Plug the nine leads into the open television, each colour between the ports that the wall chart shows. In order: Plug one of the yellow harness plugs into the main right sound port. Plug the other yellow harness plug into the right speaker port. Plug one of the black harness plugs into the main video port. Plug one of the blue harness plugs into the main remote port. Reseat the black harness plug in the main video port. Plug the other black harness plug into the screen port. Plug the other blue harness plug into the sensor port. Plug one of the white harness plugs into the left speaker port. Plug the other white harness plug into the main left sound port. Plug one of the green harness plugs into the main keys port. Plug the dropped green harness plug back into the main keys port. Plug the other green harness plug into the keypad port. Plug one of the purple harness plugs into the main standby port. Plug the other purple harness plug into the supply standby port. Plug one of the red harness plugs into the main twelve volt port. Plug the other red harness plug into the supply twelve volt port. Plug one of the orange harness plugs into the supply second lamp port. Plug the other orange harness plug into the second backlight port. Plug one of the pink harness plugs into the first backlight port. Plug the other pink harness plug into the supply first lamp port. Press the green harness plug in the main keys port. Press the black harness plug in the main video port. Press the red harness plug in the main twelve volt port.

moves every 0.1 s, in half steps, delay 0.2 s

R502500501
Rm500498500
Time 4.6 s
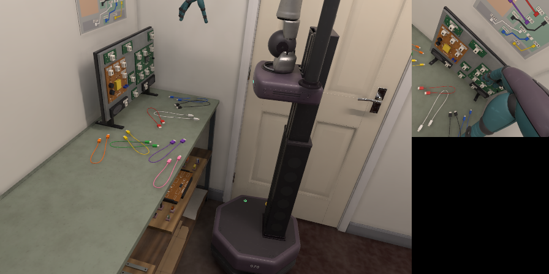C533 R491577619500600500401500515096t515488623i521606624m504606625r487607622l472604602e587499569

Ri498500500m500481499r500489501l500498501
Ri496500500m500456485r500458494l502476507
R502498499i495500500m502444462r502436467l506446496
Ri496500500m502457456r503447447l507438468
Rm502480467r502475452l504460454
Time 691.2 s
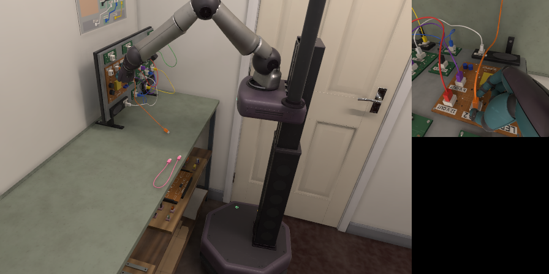C533 R410633591440506580505600497014t515527624i516568625m507544568r490542560l478540554e504547531

R541496463m499500502r500500502l501499503
R550494450t500500501m499500502
R552494449r500500502
R539496461m500500502r500500502l500500501
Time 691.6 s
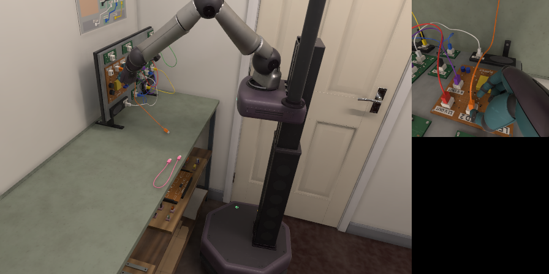C533 R415633585439506579505600496013t515527624i515567626m506544571r490541564l479539558e507545527

Rm500500502
Rr500499501
hold
hold
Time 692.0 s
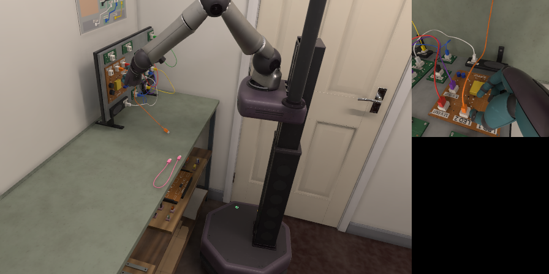C533 R420633580439506579505600497013t515527625i515567626m506544574r490541565l479538559e511543523

hold
R518502484502494499500
R530506466504488499500
R532506440508474500500
R525502424510464499500
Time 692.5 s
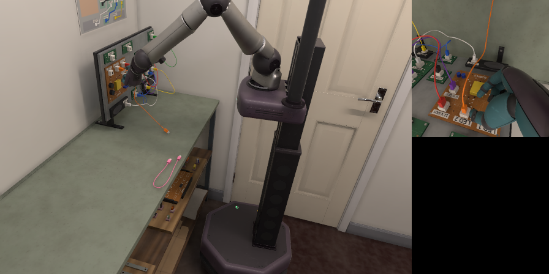C533 R421633579439506579506600497013t515527625i515567626m506544574r490540566l479538559e512542521

R517502416511456497500
R512502413513452494500
R510506416512452492500
R509510418514452490500e545518432
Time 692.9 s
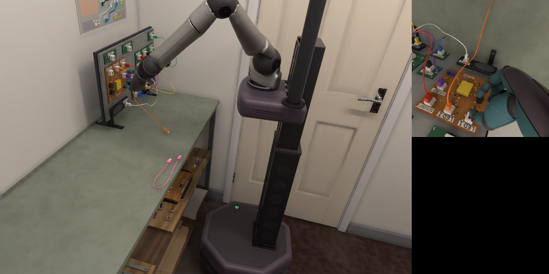C533 R424634566424502565507600504013t515527625i515567626m506544574r490540566l479538559e519542511

R510514422513452488500e541522436
R511518426512452486500e540526438
R512522430511454482500e539530440
R514526435511454480500e539540436
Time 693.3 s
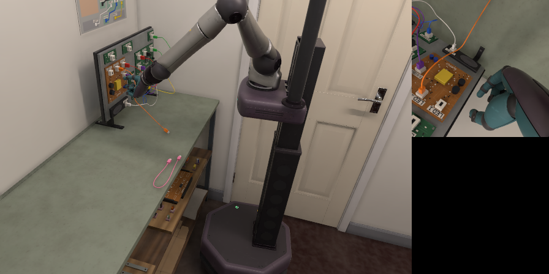C533 R424635552410503543510599513013t515527625i515567626m506544574r490540566l479538559e526545501

R515528439510456478500e537548435
R518530442510456478500e531544445
R522536448511458474500e519528465
R522538454511458474500e508512485
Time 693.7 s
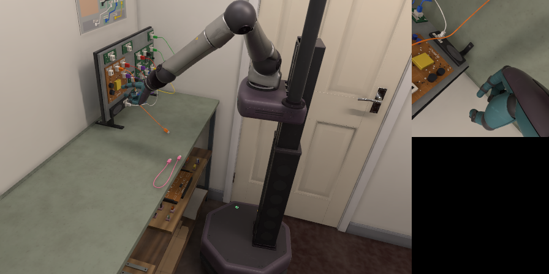C533 R425640540403512519516596523013t515527625i515567626m506544574r490540566l479538559e532552491

R523540460510460472500e498500501
R525544465512460469500e493500504
R529544471511462467500
R530546476513464465500
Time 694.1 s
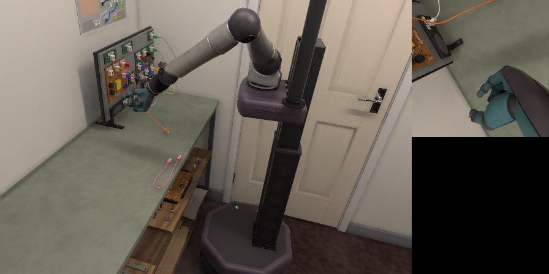C533 R429647531403526498524591533013t515527625i515567626m506544574r490540566l479538559e533553489

R533548484512466463500
R534548490514468462500
R535548498514470462500
R536548502516472462500
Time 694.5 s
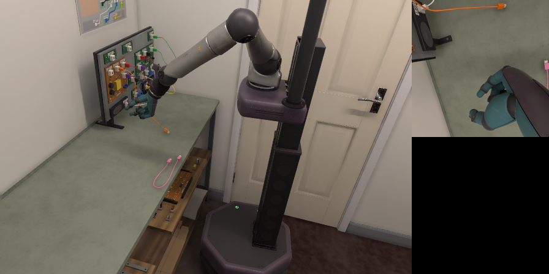C533 R433655526413545481533583545013t515527625i515567626m506544574r490540566l479538559e531555489

R536548510517472459500
R538548514517474459500
R540548522517476457500
R539546526518478457500
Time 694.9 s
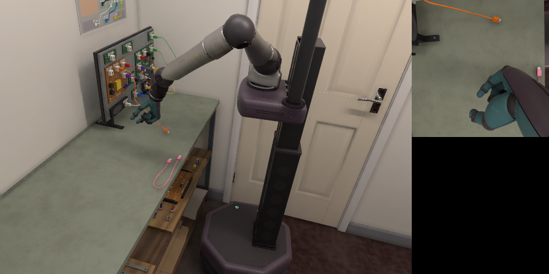C533 R439664526428564473541570558013t515527625i515567626m506544574r490540566l479538559e528560487

R539544534520480456500
R537542539521482458500
R537540545523484458500
R536538550523484458500
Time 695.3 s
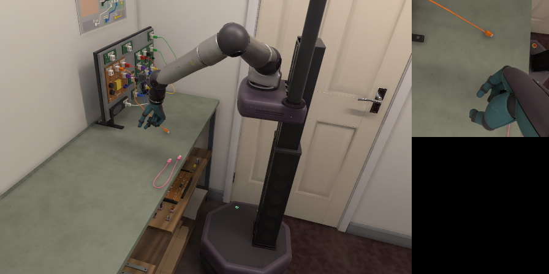C533 R446673530450582473548553570013t515527625i515567626m506544574r490540566l479538559e524567486

R535536554525486457500
R534532559525488457500
R532530564527490458500
R528528567527492458500
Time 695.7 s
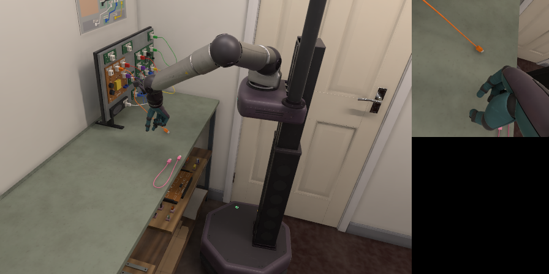C533 R453680538473594481552531580013t515527625i515567626m506544574r490540566l479538559e518576486

R527526571530492460500
R524524574530494460500
R523522577532494461500e469592514
R520520580533496463500
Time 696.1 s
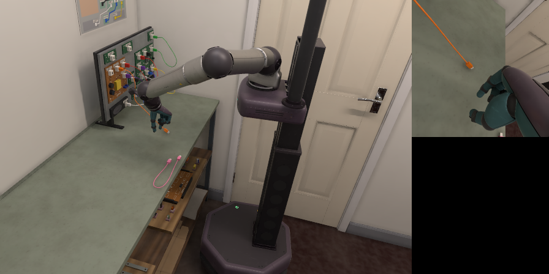C533 R458685549496600495552506585013t515527625i515567626m506544574r490540566l479538559e513588488

R516520583535498463500
R514520581535498464500e485636521
R514528569529500472500e497628518
R517534549521500481500e503614516
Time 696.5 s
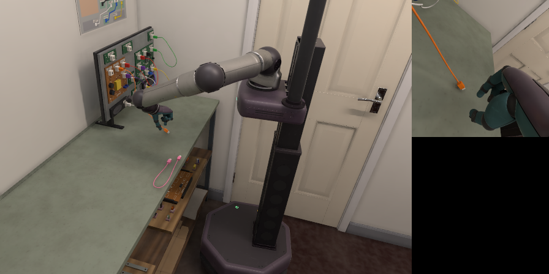C533 R462688563518597514549479585013t515527625i515567626m506544574r490540566l479538559e508603491

R514528527512500490500e503564511
hold
R504506507
hold
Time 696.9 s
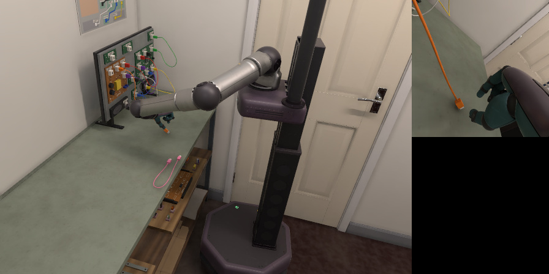C533 R464693571528593525546464581013t515527625i515567626m506544574r490540566l479538559e509618493

hold
hold
R504490507492496502500t500501500i500498500
R506482515485490505500
R509480522476484509500
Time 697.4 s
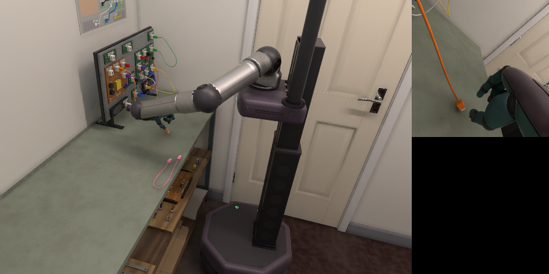C533 R464693571528592526545463581013t515527625i515567626m506544574r490540566l479538559e509618493

R510484526468478512500
R510490528464476513500
R510494528460474514500
R512496526460474514500
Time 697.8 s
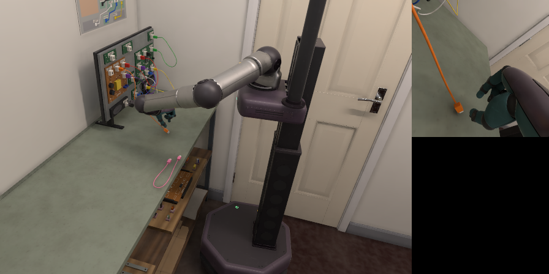C533 R465691574522596515539477589011t515528625i516565626m506544574r490540566l479538559e509608491

R513498521461474516500
R512498519461476516500
R513500517461476516500
R511500516460474514500
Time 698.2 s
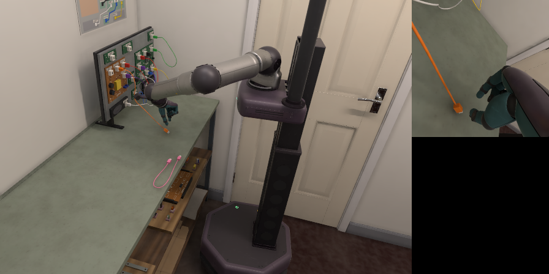C533 R466691577514599495526501596011t515528625i516565626m506544574r490540566l479538559e505594494

R510504512462474513500
R507510508468478512500
R502514506476484509500
R501512504485490506500
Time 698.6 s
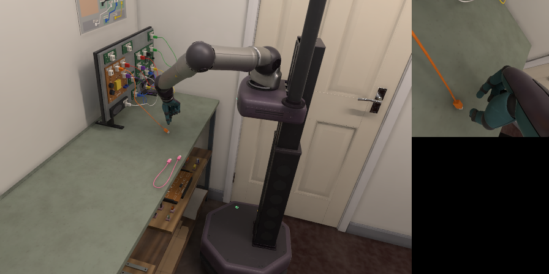C533 R467691578508597475512524596011t515528625i516565626m506544574r490540566l479538559e499578506

hold
R501500502497498503500
hold
R502498501
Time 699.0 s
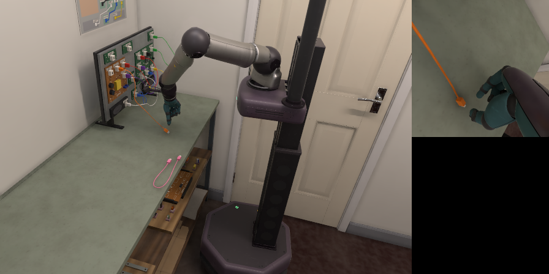C533 R467693578506594467505532595011t515528625i516565626m506544574r490540566l479538559e496575512

hold
R498506499498498494500
R491514497497494484500
R482524495496492474500
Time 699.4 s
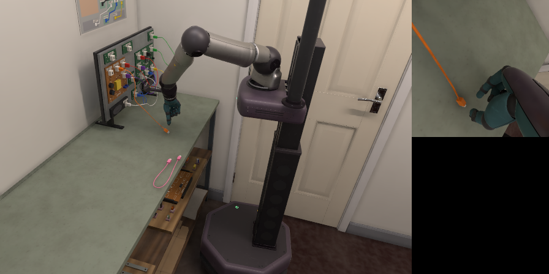C533 R467693578506594467505533594011t515528625i516565626m506544574r490540566l479538559e496574513

R477528494497490468500
R480530496498490471500
R484526496499494482500
R489524497
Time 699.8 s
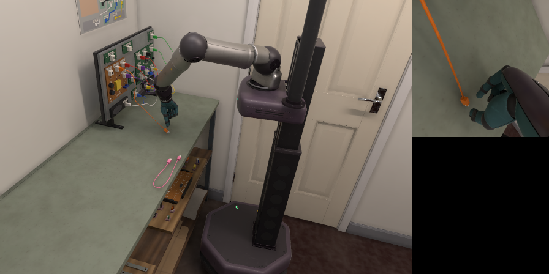C533 R464696577520592466505534594011t515528625i516565626m506544574r490540566l479538559e494583513

R491522497
R493518496t500506500i500495500
R496512499500500500500
R498506501t500506500i500494500
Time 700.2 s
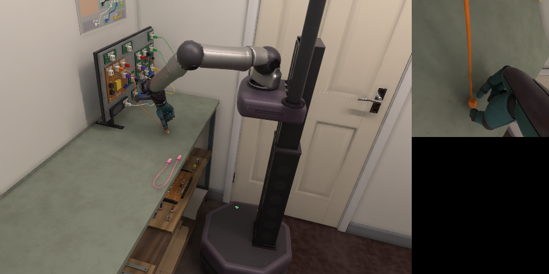C533 R462701577526590466506534594011t515528625i516565626m506544574r490540566l479538559e492588514

Rt500506500i500494500
Rt500505500i501494500
Rt500506500i501494500
Rt500504498i501495498
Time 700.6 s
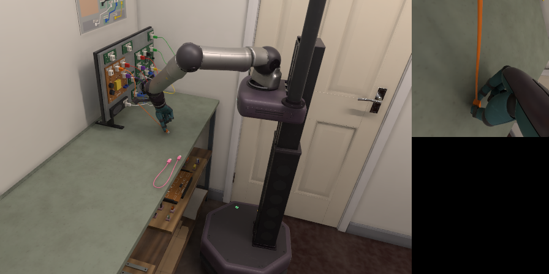C533 R462702576526590466506534594001t515535625i516558626m506544574r490540566l479538559e492589514

Rt501509496i501491496m500500498r500500498l500501499
R502494501t501513494i502487494m500500497r500500497l501501497
R502488501
R502476501t501513496i502488496m500500497r500500497
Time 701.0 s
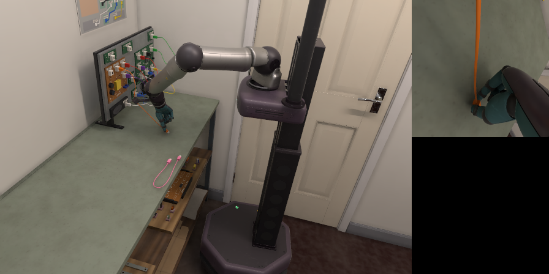C533 R462702576526590466506534594000t515536624i516557625m506544573r490540565l478539559e492589514

R502464501t502512496m500500497r500500497l501501498
R502462501m500500497l500500498
R502472501m500500497r500500497l500500498
Rm500500497l500500498
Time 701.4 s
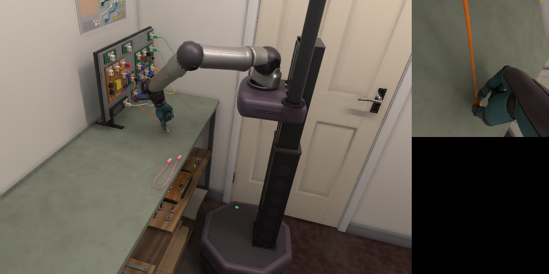C533 R462698576526590466506534594000t515537624i516557626m506544569r490540561l479540555e493586513

Rm500500497r500501497l500501498
hold
Rm500500497r500501498l500501498
R502496501t502515495i503485494r500501499
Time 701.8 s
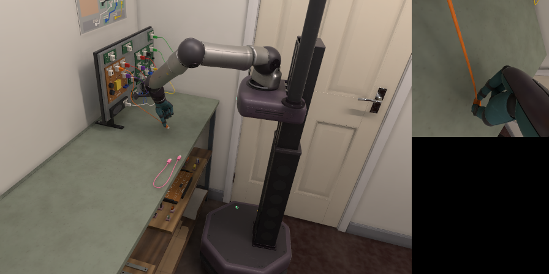C533 R462696576526590466506534594000t515537624i516556626m506544566r490541558l478540553e493584513

R504478499498506499500t503523491i504478490l500501499
R507456496495512497500t504526489i505475488r500501499
R516440483491524497500m500501499r500501499
R526434469488536495500i504474487
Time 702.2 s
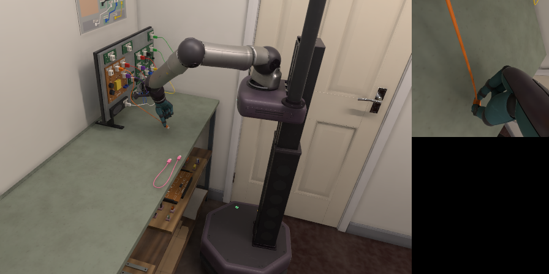C533 R462694576526590465507534594000t515537624i517556626m506544564r490542557l478541551e494583513

R533436457486544494500e517454495
R536438454483546493500e516456497
R534442454483548493500
R531442457481548491500
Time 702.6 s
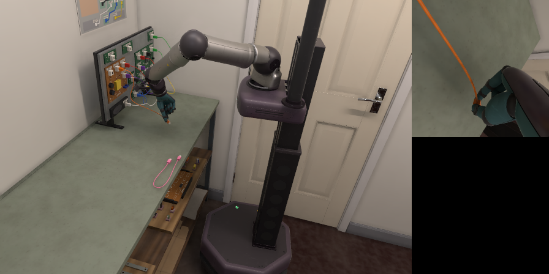C533 R465684571521587455526539588000t515537624i517556625m506545563r490542556l478542551e496575513

R527444458483548491500
R524446462481548491500
R522446462483548493500
R519448465483548493500
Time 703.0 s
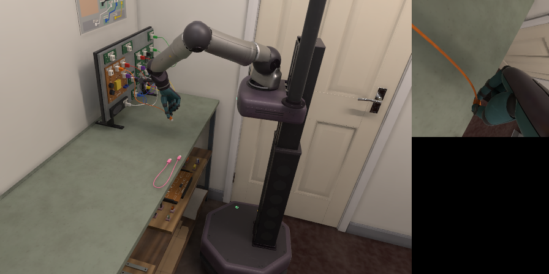C533 R469675563510581443550545574000t515537624i517556625m506545563r490543556l478542551e498567514

R516448468483546493500
R512448471481546493500
R509450474481548493500
R508450479481548493500
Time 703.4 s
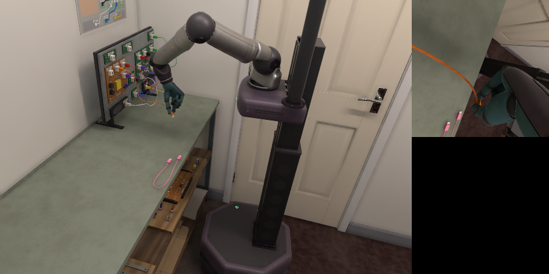C533 R472666556497576435569549554000t515537624i517556625m506545563r490543556l478542551e501561516

R503450482483548493500
R502452485483548493500e506474521
R497452489483548493500e506476521
R495454491481548493500e505478524
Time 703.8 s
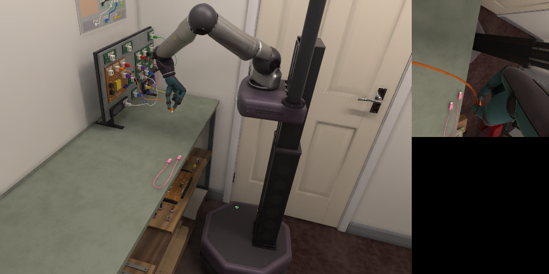C533 R472658552481570431582550528000t515537624i517556625m506545563r490543556l478542551e502555520

R493454496481546493500
R490454501481546493500
R485454506483548493500t505526489
R484456509483548493500
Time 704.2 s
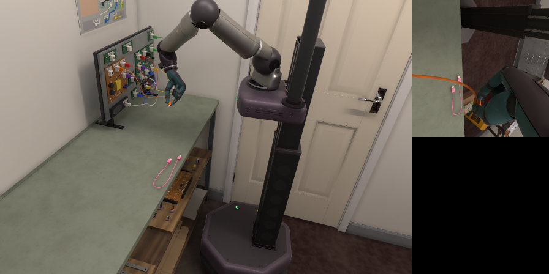C533 R470650551466564431588548501000t515537624i517556625m506545563r490543556l478542551e503551524

R481458514483548493500
R479458519481548493500
R476460524481548493500
R475460528481548493500
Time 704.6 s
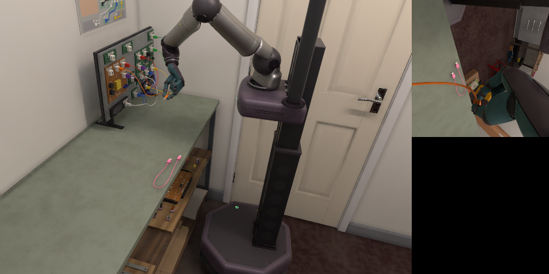C533 R466643552450560437586543473000t516538624i517556625m506545563r490543556l478542551e504547529

R472462533483548493500
R472462538483548493500e498492528
R469464543483548493500e500488535
R468466547484548494500e506478548
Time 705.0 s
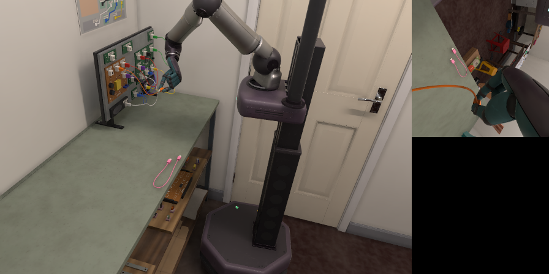C533 R461637557437557447577535447000t516538624i517556625m506545563r490543556l478542551e504545534

R465466552484548494500e508476554
R465468558484548494500
R464470563483548493500
R461470566483548493500
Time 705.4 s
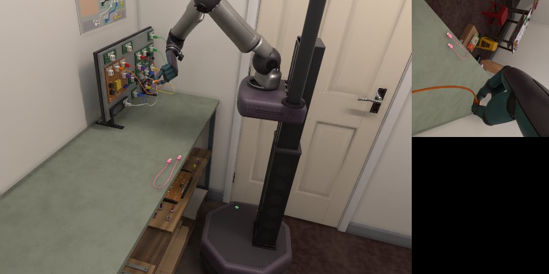C533 R455631565427555460561527425000t516538624i517556625m506545563r490543556l478542551e505542541

R461472572484548494500
R460474577484548494500
R460476583484548494500
R459478587483548493500
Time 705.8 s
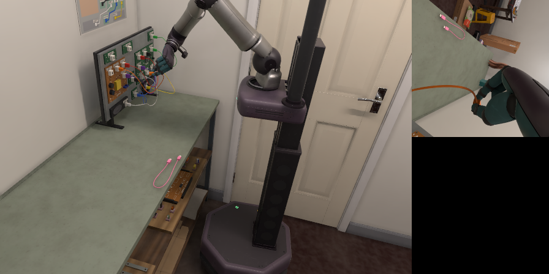C533 R448627576420555476539517410000t516538624i517556625m506545563r490543556l478542551e505541548

R457478592484548494500
R456478597484548494500
R453480602484548494500
R452482606484548494500t506525489
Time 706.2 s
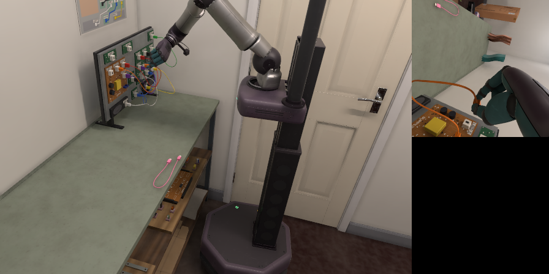C533 R441624591418557492514507401000t516538624i517556625m506545563r490543556l478542551e503543554

R448484612484548494500
R446482612484546494500e482530545
R443478596488536495500
R445474573493522498500
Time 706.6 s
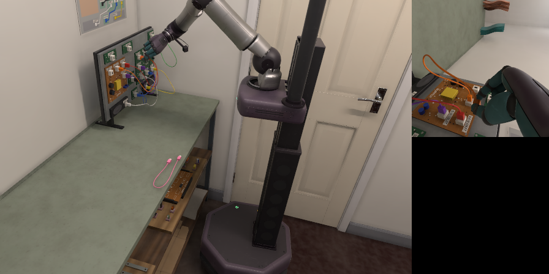C533 R432621609421560508488497401000t517537624i517556625m506545563r490543556l478542551e501546562

R460478541
R479486519500504500500
Rt502525489
hold
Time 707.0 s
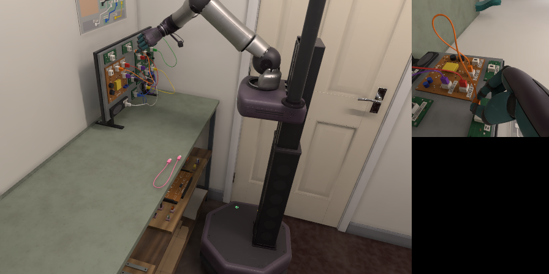C533 R424618621423563515476493403000t518537624i517556625m506545563r490543556l478542551e499549567

hold
R500498500513494502500
R496496501526488503500
R494496500526486503500
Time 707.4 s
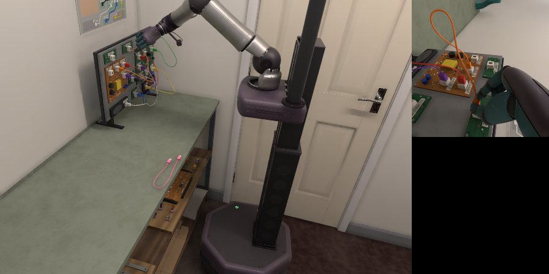C533 R424617621424563516475494403000t518537624i517556625m506545563r490543556l478542551e499550567

R494496500
R496498501
R497498503
R497498503t501525489
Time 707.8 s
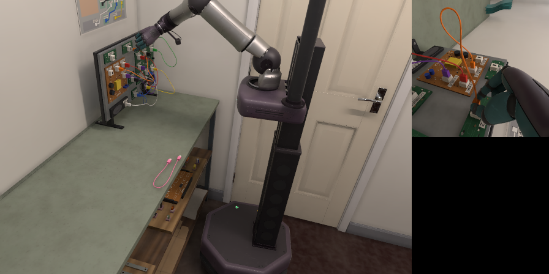C533 R422617621422560518481505402000t518537624i517556625m506545563r490543556l478542551e499550565

R494498502
R494498502500498500500
R492498502502496499500
R490498503504496499500
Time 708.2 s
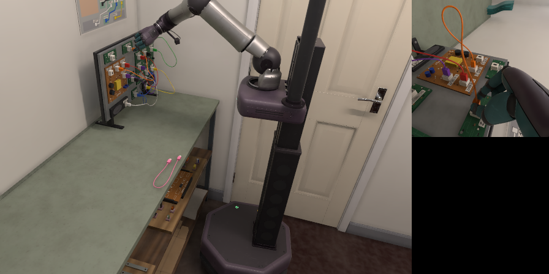C533 R421617622422560518481505402000t518537624i517556625m506545563r490543556l478542551e498551566

R489500503504496499500
R487498504504496499500
R485498505504496499500
R487498504502496501500
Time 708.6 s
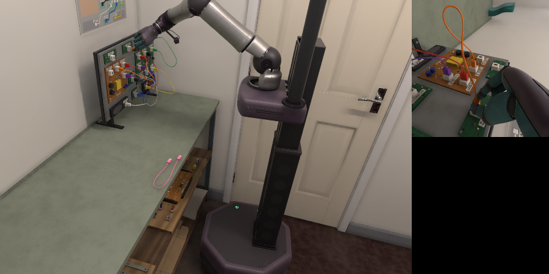C533 R421617622422560517484507402000t518538624i517556625m506545563r490543556l478542551e498552567

Rt499524490
hold
hold
R490498501500502500500
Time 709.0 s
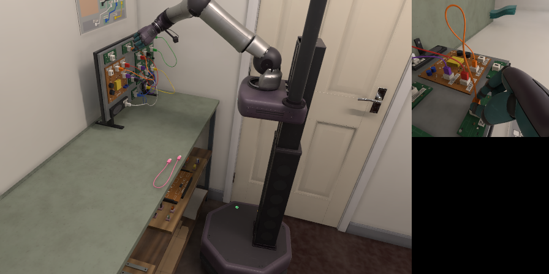C533 R420617622422561516486508401000t519538624i517556625m506545563r490543556l478542551e497552567

R488498502499504498500
R486498502t498524490
hold
R488500502
